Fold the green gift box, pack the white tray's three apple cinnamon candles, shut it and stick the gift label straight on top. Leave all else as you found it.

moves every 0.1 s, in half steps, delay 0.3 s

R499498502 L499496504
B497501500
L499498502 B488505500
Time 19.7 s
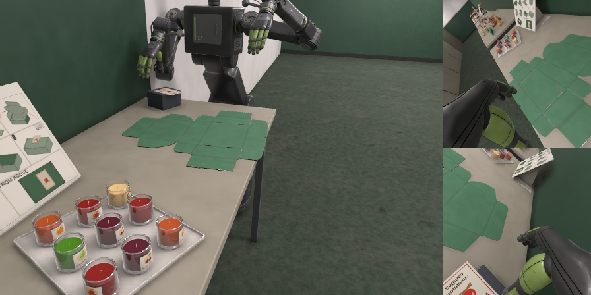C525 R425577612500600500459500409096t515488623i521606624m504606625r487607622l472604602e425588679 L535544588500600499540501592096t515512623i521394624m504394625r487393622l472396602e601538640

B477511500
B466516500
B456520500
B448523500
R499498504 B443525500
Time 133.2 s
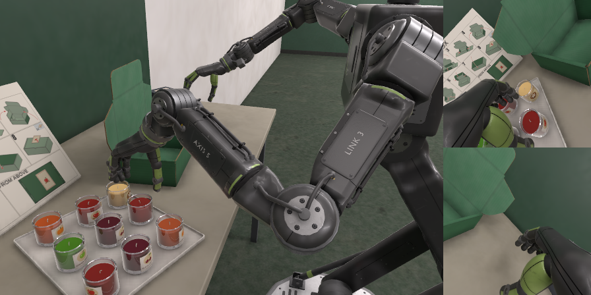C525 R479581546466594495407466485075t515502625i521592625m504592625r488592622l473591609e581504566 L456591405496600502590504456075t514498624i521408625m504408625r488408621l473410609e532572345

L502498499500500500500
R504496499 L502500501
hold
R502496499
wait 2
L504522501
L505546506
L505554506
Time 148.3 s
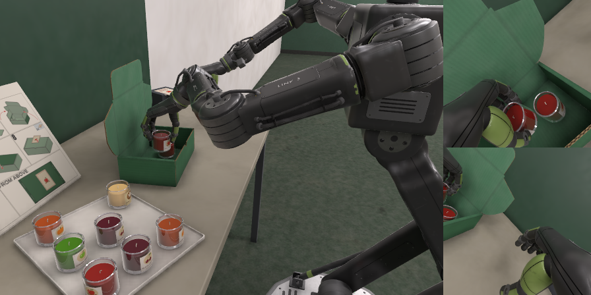C525 R479580546466594495407466485075t515502625i521592625m504592625r488592622l473591609e581504566 L455599478494600501596506471048t515486624i521425625m504422626r487428622l473428609e505553396

L501524498
L501512496
L501502496
hold
hold
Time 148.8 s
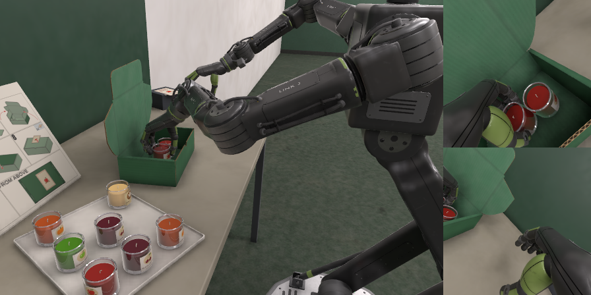C525 R479580546466594495407466485075t515502625i521592625m504592625r488592622l473591609e581504566 L455607478497600501596503471048t515486624i521425625m504422626r487428622l473428609e507556398

hold
hold
L501496496
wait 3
Lt500491499i500505499m500504499r500502500
L501494498t499500500i500501500m500501500r500501500
Lt500502500i500498500m500498500r500498500l500498500
L501492498t500503500i500495500m500495500r500495500l500495500
L502480499t501508500i500487500m500489500r500484500l500486500e494486500
L503464497t501511500i500485500m500488500r501484500l500481498
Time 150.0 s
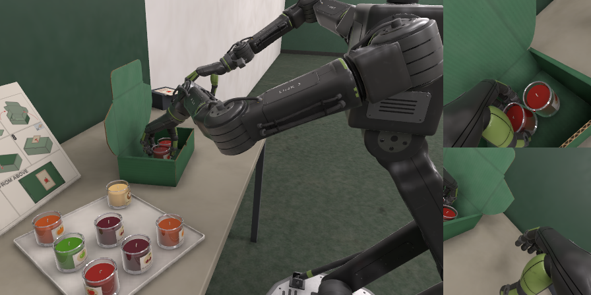C525 R479580546466594495407466485075t515502625i521592625m504592625r488592622l473591609e581504566 L454607478497600501596503471051t514489624i521424626m504421626r487427622l473427609e507556397

L504446495t500507500m500492500r501487499
L507436492
L508446467498500499500
L510466434496502499500
L507476400496502499500e492488410
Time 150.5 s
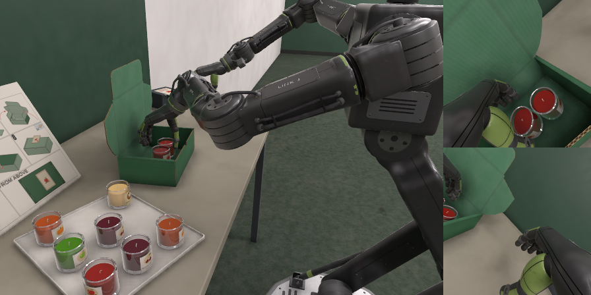C525 R479580546466594495407466485075t515502625i521592625m504592625r488592622l473591609e581504566 L455597477497600501596504471076t515499624i521408626m504408626r488409621l473407608e505551396

L505476380497502497500
L497480372498502499500
L491486370498502501500
L487490371499500502500
L485492372499498502500
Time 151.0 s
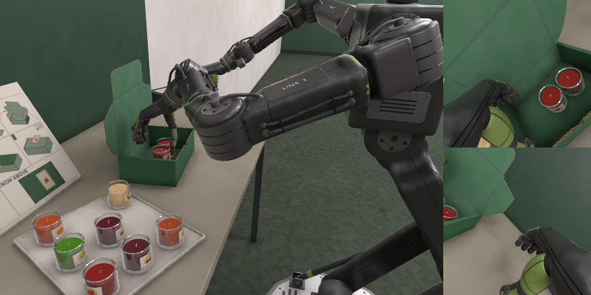C525 R479580546466594495407466485075t515502625i521592625m504592625r488592622l473591609e581504566 L456589451497600498595503470076t515499624i521408626m504408626r488408621l473407607e504548371

L485498370499498502500e542478398
L485500370501496502500e549474402
L490504369502496501500e555474408
L493506370502496501500e559472416
L496506369502494499500
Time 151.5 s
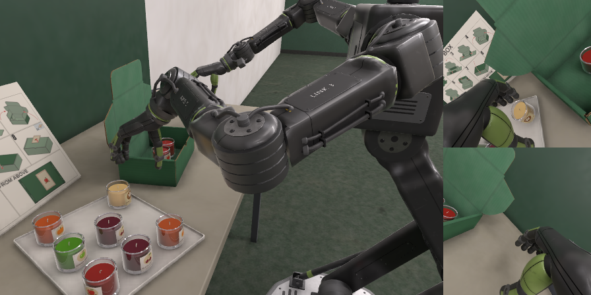C525 R479580546466594495407466485075t515502625i521592625m504592625r488592622l473591609e581504566 L452588417494600498596505471076t515499624i521408626m504408626r488408621l473407607e515544342

L498504370502494499500
L500506370501494498500
L500506370501494496500
L499504372
L499502380502496499500
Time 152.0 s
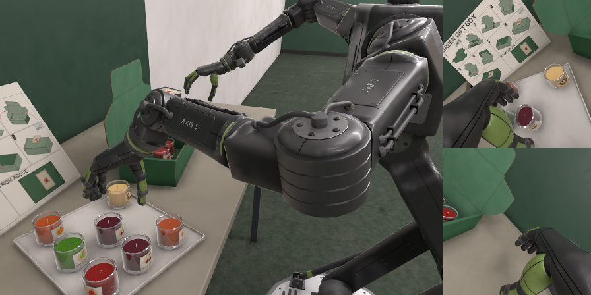C525 R479580546466594495407466485075t515502625i521592625m504592625r488592622l473591609e581504566 L450590382495600499597505476076t515499624i521408626m504408626r488408621l473407607e531536322

L498502403
L498502430500496500500
L498500464
hold
hold
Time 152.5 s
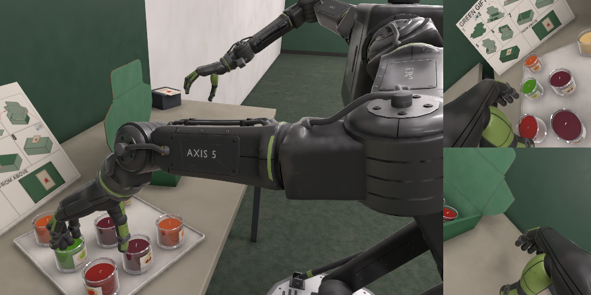C525 R479580545466594495407466485075t515502625i521592625m504592625r488592622l473591609e581504566 L450591353496600501598504479076t515499624i521408626m504408626r488408621l473407607e542529315

hold
hold
hold
L503498503
hold
hold
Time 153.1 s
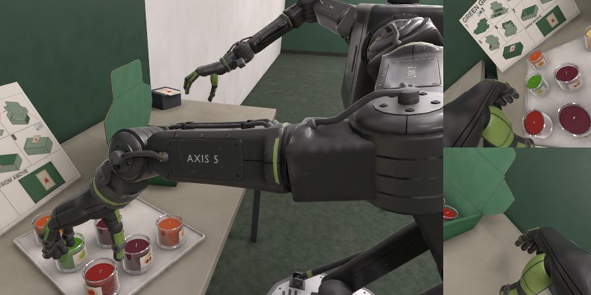C525 R479580545466594495407466485075t515502625i521592625m504592625r488592622l473591609e581504566 L449592352496600500598504480076t515499624i521408626m504408626r488408621l473407607e542528315

hold
L508522507
L515544511
L514552510
L507546504
L502542501
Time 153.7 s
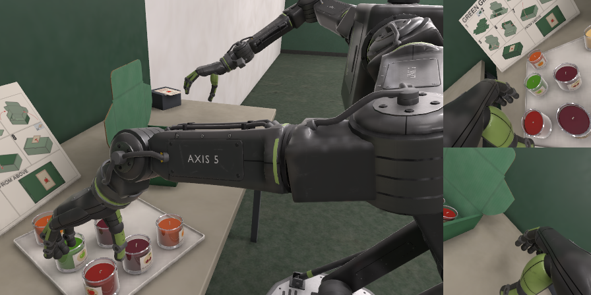C525 R479580545466594495407466485075t515502625i521592625m504592625r488592622l473591609e581504566 L450595353496600500598504479076t515499624i521408626m504408626r488408621l473407607e542530315

L502538501
L502524501
hold
L502498499500500500500
hold
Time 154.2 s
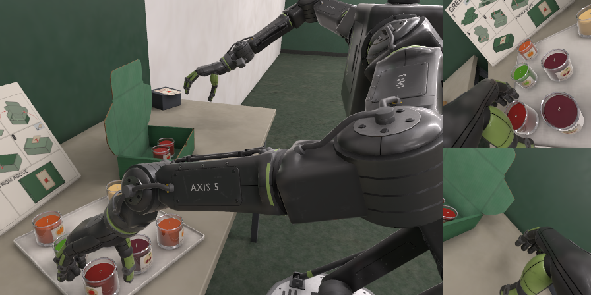C525 R479580545466594495407466485075t515502625i521592625m504592625r488592622l473591609e581504566 L451607354496600501598504479076t515499624i521408626m504408626r488408621l473407607e540534316

hold
hold
hold
L500496500
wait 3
L502496501t500488500i500511500m500512500r500513500l500517502
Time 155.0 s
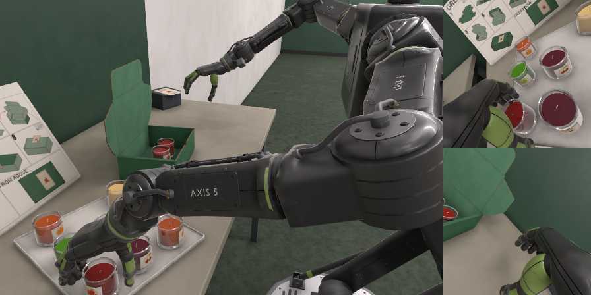C525 R479580545466594495407466485075t515502625i521592625m504592625r488592622l473591609e581504566 L451608354496600501598504479076t515499624i521408626m504408626r488408621l473407607e540534316

hold
Lt500489500i500511500m500512500r500512500l500514500
L502498499t500490500i500511500m500504500l500503500
Lt501500500i499500500m500500499r500503500l500498500
Lt501495500i499500500m500502499
Lt501488498i499504499m500504499
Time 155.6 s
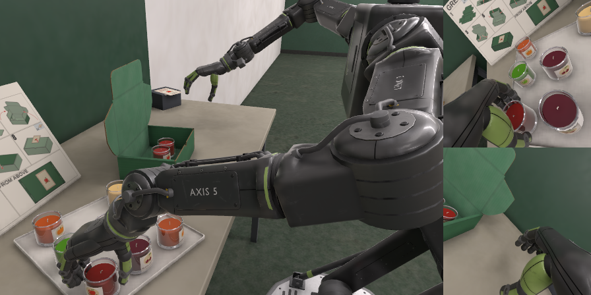C525 R479580545466594495407466485075t515502625i521592625m504592625r488592622l473591609e581504566 L451607354496600501598504479052t515487624i521420626m504420626r488422621l473424609e540534316

L502494501t500485498i500507499m500505499
L502474501t500483497i500511498m500509498r500501500l500501500
L500450500m501510499r500505500l500504500
L501434502
L501428502i500510499
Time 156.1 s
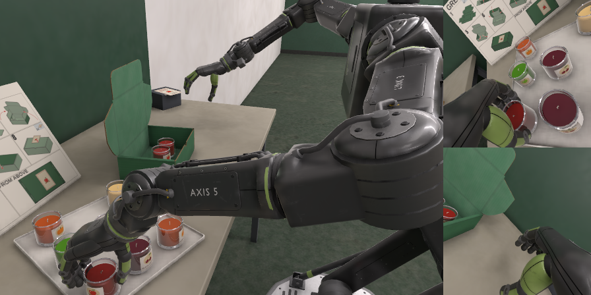C525 R479580545466594495407466485075t515502625i521592625m504592625r488592622l473591609e581504566 L451607354497600500598503479049t515484624i521421625m504419625r488424621l473422609e541533316

L502434501m500508498
L500448500
L502470501
hold
hold
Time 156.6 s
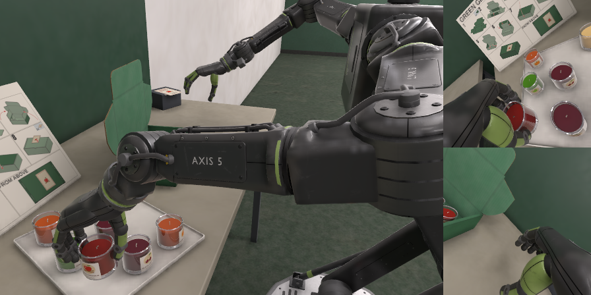C525 R479580545466594495407466485075t515502625i521592625m504592625r488592622l473591609e581504566 L451591354496600500598504479048t515485624i521423625m504421626r488427622l473426609e543528314

hold
L502476521499500502500
L503456547499502504500
L506458583500502506500e475506513
L508476611500504508500e462516522
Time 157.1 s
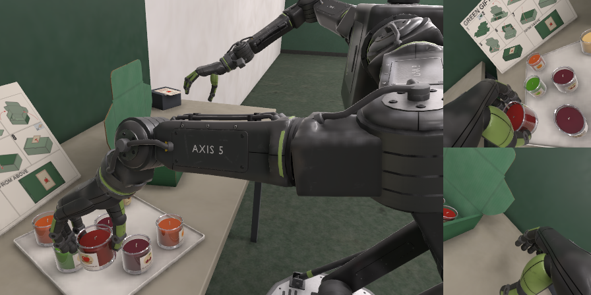C525 R479580545466594495407466485075t515502625i521592625m504592625r488592622l473591609e581504566 L451587355496600501598504479048t515485624i521423625m504421626r488427622l473426609e543527314

L506486625500504508500
L505490627502502509500
L505490627503502509500
L508490624502504509500
L510486624502504509500e438536565
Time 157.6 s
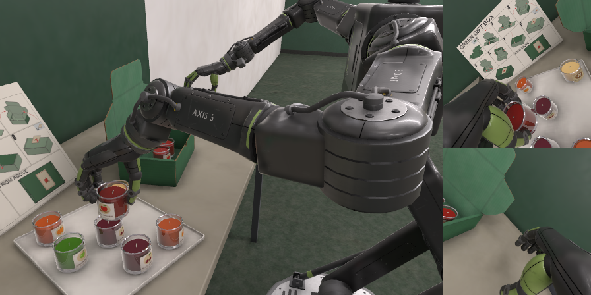C525 R479580546466594495407466485075t515502625i521592625m504592625r488592622l473591609e581504566 L452581384489599501597511477048t515485624i521423625m504421626r488427622l473426609e533533321

L512484625503502509500t499482497i500508499e438530573
L513484623503502509500
L513486623502502507500
L513488623500502506500
L513492623501504504500e452520604
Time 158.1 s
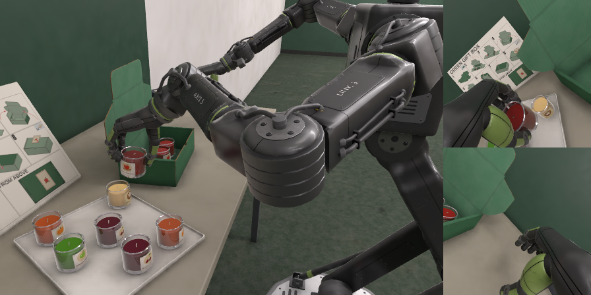C525 R479580546466594495407466485075t515502625i521592625m504592625r488592622l473591609e581504566 L454578417481598504595519475048t515485624i521423625m504421626r488427622l473426609e517543339

L509504622e459514609
L504516618499502498500e468514613
L499536598498502493500e482518601
L496552574497502491500e492516581
L494562540498502487500
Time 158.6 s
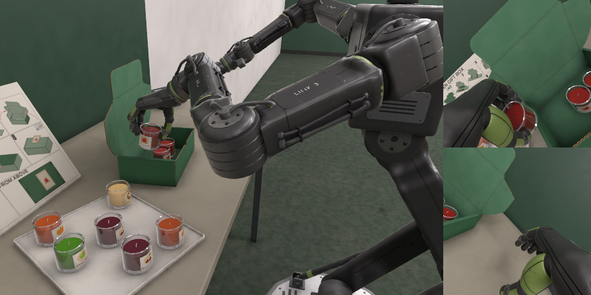C525 R479580546466594495407466485075t515502625i521592625m504592625r488592622l473591609e581504566 L455579448479598504594521473048t514485624i522423625m504421626r488427622l473426609e507548361

L492564512498500485500
L492566498498500485500
L492562498500500487500
L494548498500500492500
L498534499
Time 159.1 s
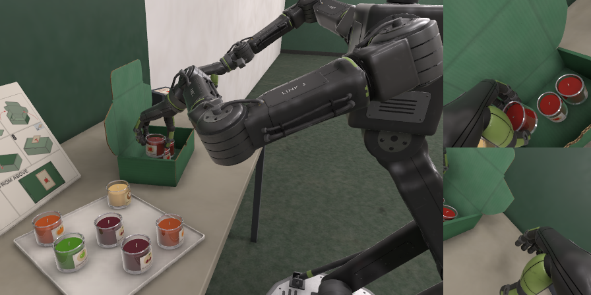C525 R479580546466594495407466485075t515502625i521592625m504592625r488592622l473591609e581504566 L454596462492600501596508472048t514485624i522423625m504421626r488427622l473426609e505553381

L501526498
L503524497500500500500
L503512497
hold
hold
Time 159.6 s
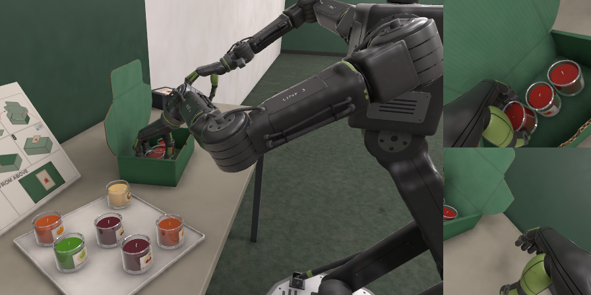C525 R479580546466594495407466485075t515502625i521592625m504592625r488592622l473591609e581504566 L453607462496600501596504472048t514485624i522423625m504421626r488427622l473426609e507557382

hold
hold
L499496496
hold
L501496496
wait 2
Lt501486498i499506499m500505499
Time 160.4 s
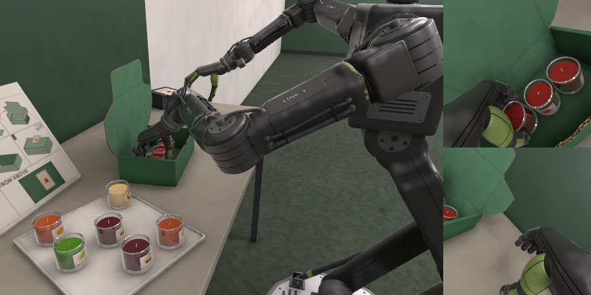C525 R479580546466594495407466485075t515502625i521592625m504592625r488592622l473591609e581504566 L453607462496600501596504472048t514485624i522423625m504421626r488427622l473426609e507558382

Lt500495500i500502500m500502500r500501500
L501496498t500501500i500499500m500499500r500499500l500499500
L501492498t500503500i500497500m500497500r500496500l500496500
L501478498t500505500i500495500m500495500r500494500l500494500
L503464497t500513500i500486500m500487500r500485500l500482498e490482497
L505446497t500510500i500488500m500490500r500485500e487474496
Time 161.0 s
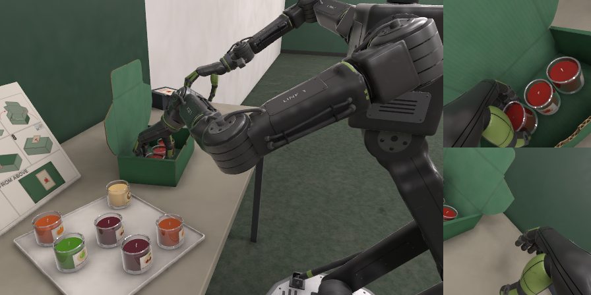C525 R479580546466594495407466485075t515502625i521592625m504592625r488592622l473591609e581504566 L453607462496600501596504472051t515487625i521422625m504420626r488426622l473425609e507557382

L509432497i500493500r500489500e485470495
L515420492
L519422479499500502500
L521444437502502507500
L521468396505504512500t500499500
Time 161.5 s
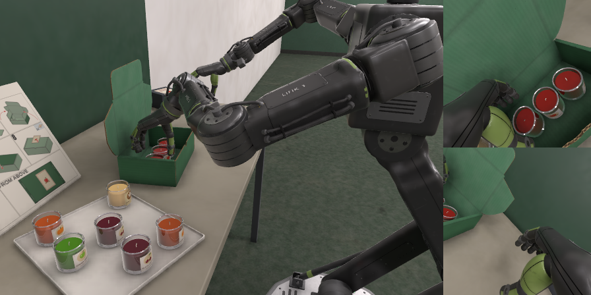C525 R479581546466594495407466485075t515502625i521592625m504592625r488592622l473591609e581504566 L454594461496600501596504472075t515498625i521408626m504408626r488409622l473406607e504551380

L522486371506506514500
L521490368507506517500e553488361
L521492370507504517500
L520490372506504516500
L520490372506506516500
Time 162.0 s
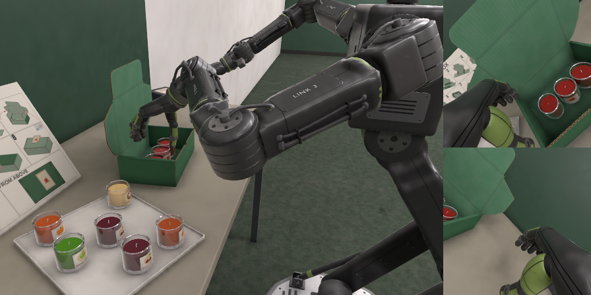C525 R479580546466594495407466485075t515502625i521592625m504592625r488592622l473591609e581504566 L459583439486599505594515469075t515498624i521408626m504408626r488408622l473406607e511549351

L521490377506506514500
L519492395505504512500
L513492422503502509500
L506496458
hold
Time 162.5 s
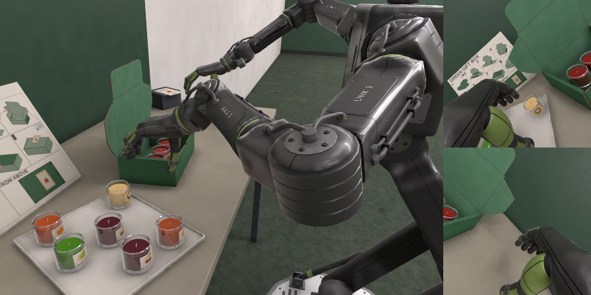C525 R479580546466594495407466485075t515502625i521592625m504592625r488592622l473591609e581504566 L464581406471595511589531466075t515498624i521408626m504408626r488408622l473406607e535537321

L500498500500500500500
hold
hold
hold
hold
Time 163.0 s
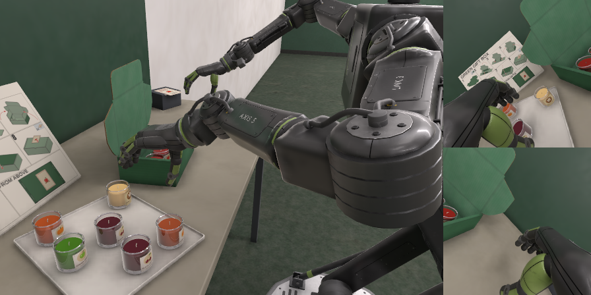C525 R479581546466594495407466485075t515502625i521592625m504592625r488592622l473591609e581504566 L464580398468594512587534465075t515498624i521408626m504408626r488408622l473406607e539534317

L502500501
hold
hold
hold
B501496504
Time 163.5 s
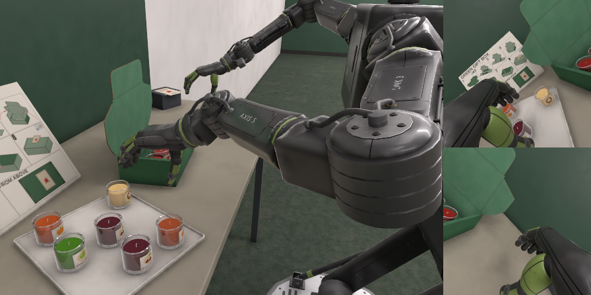C525 R479580546466594495407466485075t515502625i521592625m504592625r488592622l473591609e581504566 L465580398468594512587534466075t515498624i521408626m504408626r488408622l473406607e539534317

B505485515
B509470529
B513459539
B514457541
B512463535
R500496494500500500500 B507476523
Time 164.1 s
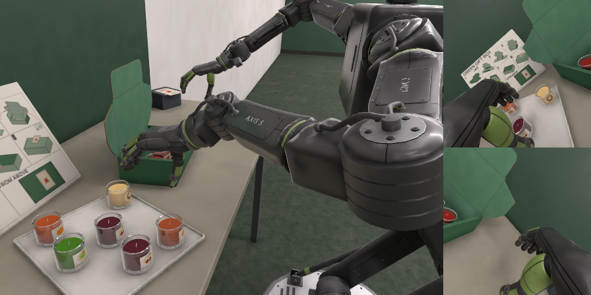C525 R473580546467594494408466480075t515502625i521592625m504592625r488592622l473591609e571504575 L467581398468594511589534471075t515498624i521408626m504408626r488408622l473406607e547534325

hold
hold
hold
hold
hold
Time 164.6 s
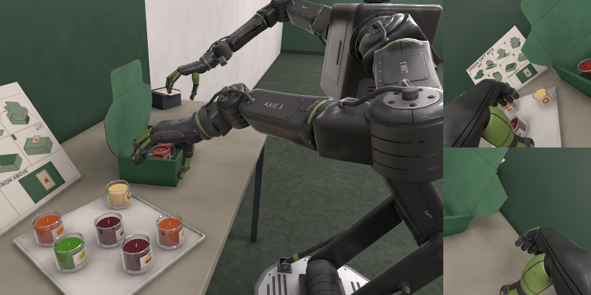C525 R462581551467594490410466472075t515502625i521592625m504592625r488592622l473591609e560503584 L469580403467594507592534479075t515498624i521408626m504408626r488408622l473406607e556533332

hold
hold
hold
hold
hold
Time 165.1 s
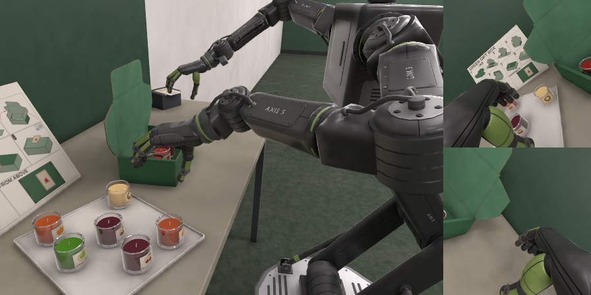C525 R463581550467594490410466472075t515502625i521592625m504592625r488592622l473591609e560504584 L469580402467594507592534479075t515498624i521408626m504408626r488408622l473406607e555534332

Rt502501500i500501500
Rt525511500i501511498m500508501r500503500
Rt550539491i502527491m500520500r499515498l498504499
Rt553564473i504542478m500544490r498527494l493518491
Rt526577457i504536477m501549479r496541482l490525484
